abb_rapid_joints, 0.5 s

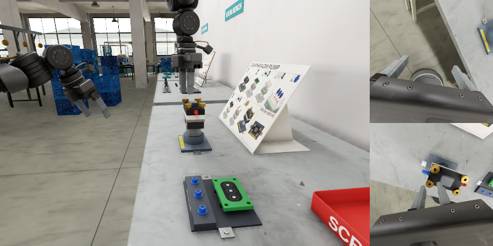R joints 85 1 -109 53 -72 8 162, 618 -93 185, -1 0 -100, -31 -95 0, 28. L joints -6 2 -17 121 0 -90 16, 426 158 111, 40 -11 -91, -3 -99 11, 110. Torso joints 912. Base. Camera -7 -512 298, 79 54 -29, 56 -83 -2
T_ROB_R: MoveAbsJ [85.5,1.3,-109.1,52.7,-72.1,8.0,161.5], vmax, fine, tool0;
T_ROB_R: g_MoveTo 28.1;
T_ROB_L: MoveAbsJ [-5.9,2.2,-16.5,121.2,0.5,-90.1,16.1], vmax, fine, tool0;
T_ROB_L: g_MoveTo 110.0;
Set_torso [912.3];
Set_base [0.0,0.0,0.0];

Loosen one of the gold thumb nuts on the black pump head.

T_ROB_R: MoveAbsJ [81.8,-1.3,-110.1,46.4,-70.0,7.6,161.7], vmax, fine, tool0;
T_ROB_L: MoveAbsJ [-5.9,2.1,-16.4,121.2,0.5,-90.1,16.0], vmax, fine, tool0;
